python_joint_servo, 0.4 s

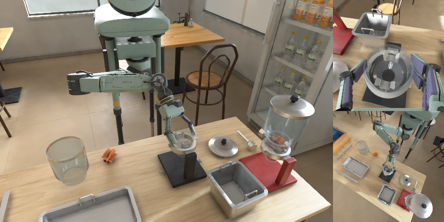R joints 60 102 -74 132 68 -67 -118, 734 107 940, 71 25 -66, 33 -94 0, 91. Torso joints 568. Camera 1397 -135 1554, -80 20 -57, 24 97 1
arm.servo_j([1.055, 1.777, -1.295, 2.302, 1.187, -1.167, -2.066])
arm.gripper.move(0.091)
torso.move(0.568)

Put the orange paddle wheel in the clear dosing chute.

arm.servo_j([1.056, 1.776, -1.296, 2.301, 1.186, -1.166, -2.065])
arm.gripper.move(0.106)
